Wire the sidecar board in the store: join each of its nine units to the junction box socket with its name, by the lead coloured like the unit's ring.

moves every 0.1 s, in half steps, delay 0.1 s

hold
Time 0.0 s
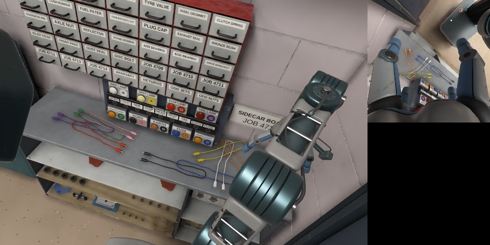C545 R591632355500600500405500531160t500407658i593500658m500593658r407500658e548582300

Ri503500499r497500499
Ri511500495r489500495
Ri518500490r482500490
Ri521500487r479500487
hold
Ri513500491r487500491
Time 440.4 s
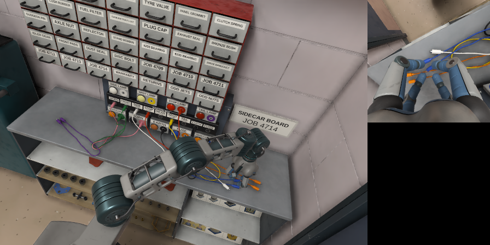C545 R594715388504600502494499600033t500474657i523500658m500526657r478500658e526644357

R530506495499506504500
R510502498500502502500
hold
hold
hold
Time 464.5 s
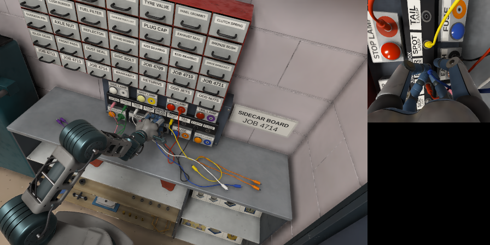C545 R497701452538523590430570512006t500488656i525500660m500514657r488500656e450632354

Ri482500492m500470479
Ri482500491
hold
hold
R505500511
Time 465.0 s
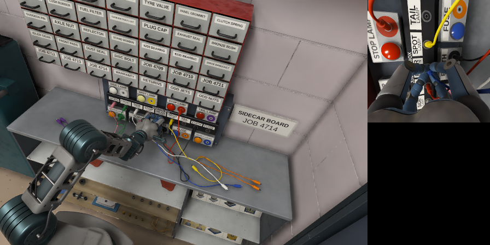C545 R497701452538523590430570512006t500489655i516500657m500515657r488500656e450632354

R506500515
R507500519
R507500521
R506500517m500479488
R504500516
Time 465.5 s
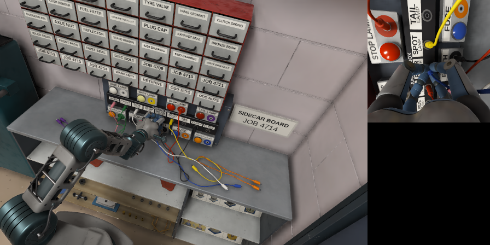C545 R498701454538523590430570512006t500489655i516500657m500515657r488500655e450632355

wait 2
R502502510
R501502506
R500502500
R499502496
R499502496
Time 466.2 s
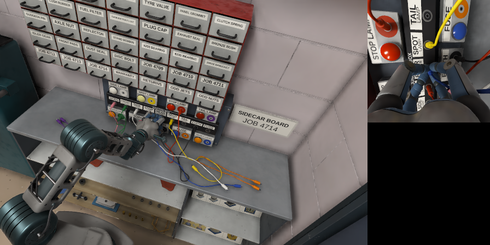C545 R498701453538522590430570512007t500490655i516500657m500516657r488500655e450632355

hold
hold
Rt500494497i508500499m500508499r492500500
Rt500489498
Rt500489497i508500499m500508499r492500500
Rt500485500i506500500m500510500r492500499
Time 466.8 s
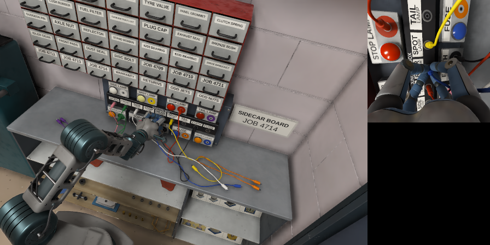C545 R498701453538522590430570512014t500486653i520500656m500520657r484500655e450632355

Rt500491503i501500501m500505501r495500501
Rt500495504i499500502m500502501r497500502
Rt500500504
Ri498500501r501500502
hold
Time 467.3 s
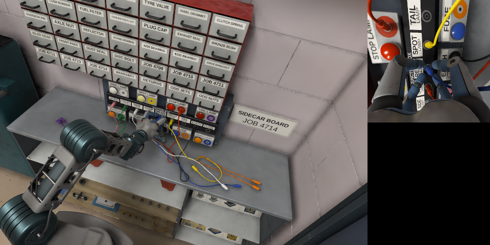C545 R498701453538523590430570512034t500473657i523500658m500526657r477500657e450632354

hold
hold
B498500500
B493500500
B490500500
R500498498 B493500500
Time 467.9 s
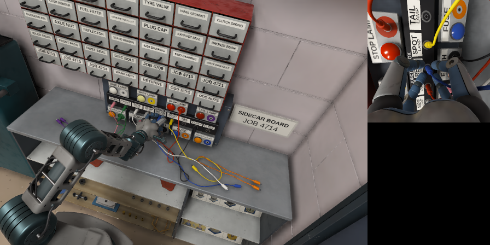C545 R497701452538523590430570512033t500474657i522500658m500526657r478500658e449632353

hold
hold
hold
hold
R496500484
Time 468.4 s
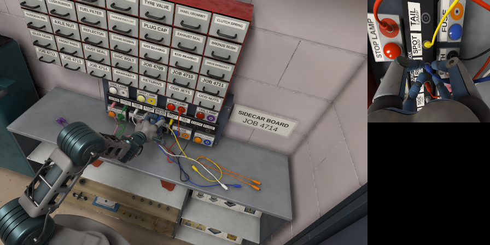C545 R497701450538522590430570512033t500474657i522500658m500526657r478500658e449632351

R491500465
R486496442500502502500
R482494428500502508500
R488482425497508523500
R497470429497514540500
